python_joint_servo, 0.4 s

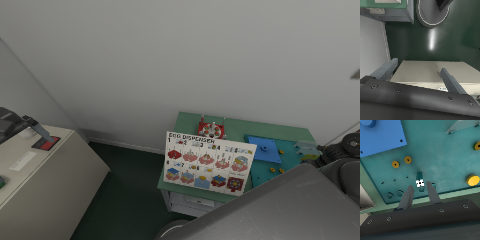R joints 93 115 -127 99 -56 -6 -74, 117 -682 121, 0 0 -100, -55 -83 0, 34. L joints 139 39 -123 124 -70 31 -145, 429 279 461, 0 0 -100, -71 71 0, 110. Torso joints 919. Base. Camera 123 -31 775, 64 -26 -73, -38 -93 0
right.servo_j([1.621, 2.001, -2.217, 1.722, -0.978, -0.108, -1.290])
right.gripper.move(0.034)
left.servo_j([2.425, 0.674, -2.138, 2.167, -1.223, 0.540, -2.528])
left.gripper.move(0.110)
torso.move(0.919)
base.move(0.000, 0.000, 0.000)

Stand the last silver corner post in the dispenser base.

right.servo_j([1.626, 1.995, -2.239, 1.714, -0.959, -0.110, -1.291])
left.servo_j([2.425, 0.673, -2.138, 2.167, -1.223, 0.540, -2.527])
